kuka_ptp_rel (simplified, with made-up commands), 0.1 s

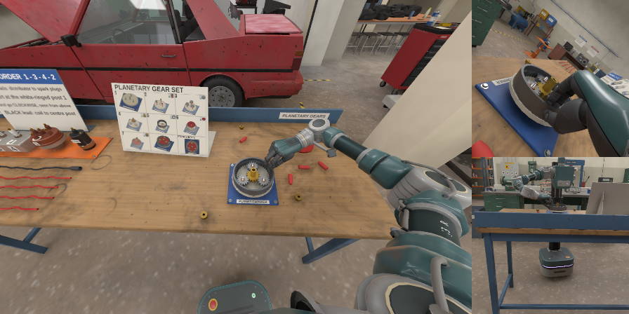R joints 58 60 -67 75 143 -85 -98, 485 -217 905, -10 49 -87, -19 85 50, 1, tips 13 41 123, 20 57 125, 4 58 125, -10 43 56, -22 42 51. Torso joints 671. Base. Head -9 48. Camera 131 -18 1391, 66 -11 -74, -16 -99 0

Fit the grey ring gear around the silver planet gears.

GRIP(1.5)
SET_thumb({thumb_x -0.9, thumb_y -4.7, thumb_z 1.0})
SET_index({index_x 0.1, index_y 3.6, index_z 0.9})
SET_middle({middle_x 0.1, middle_y 3.9, middle_z 1.7})
